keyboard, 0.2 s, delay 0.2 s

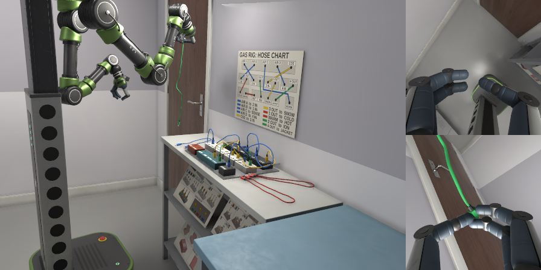R -114 -78 1861, -22 48 85, -93 -37 -3, 0, tips 0 -9 127, 12 12 132, -12 -1 129. L -503 276 1954, -9 94 33, 87 24 -43, 16, tips 0 17 130, 12 -16 131, -12 -16 130. Base. Camera 1334, 1 24 97, 100 -3 0

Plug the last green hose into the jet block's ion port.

-
